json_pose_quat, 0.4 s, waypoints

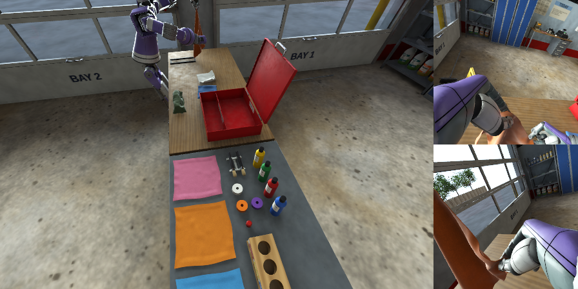R 427 -65 1079, -14 81 -56, 98 19 4, 0, tips 14 41 125, 17 51 126, 6 45 63, -11 43 56. L 426 88 1292, -6 -73 -69, -97 -10 20, 0, tips 15 -41 123, 18 -54 124, 6 -45 63, -10 -43 55. Base. Camera 262 -1851 1734, 10 64 -76, 98 -18 -2
{"right": {"position": [0.427, -0.065, 1.079], "rotation": [0.350, -0.555, -0.688, -0.310], "gripper": 0.000, "thumb": [0.014, 0.041, 0.125], "index": [0.017, 0.051, 0.126], "middle": [0.006, 0.045, 0.063], "ring": [-0.011, 0.043, 0.056]}, "left": {"position": [0.426, 0.088, 1.292], "rotation": [0.326, 0.708, -0.584, 0.226], "gripper": 0.000, "thumb": [0.015, -0.041, 0.123], "index": [0.018, -0.054, 0.124], "middle": [0.006, -0.045, 0.063], "ring": [-0.010, -0.043, 0.055]}, "base": [0.000, 0.000, 0.000]}

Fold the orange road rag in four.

{"right": {"position": [0.425, -0.083, 1.093], "rotation": [0.334, -0.507, -0.753, -0.252], "thumb": [0.017, 0.064, 0.115], "index": [0.021, 0.029, 0.116]}, "left": {"position": [0.424, 0.092, 1.285], "rotation": [0.335, 0.692, -0.590, 0.246], "thumb": [0.017, -0.056, 0.117], "index": [0.019, -0.039, 0.117], "ring": [-0.010, -0.043, 0.056]}}
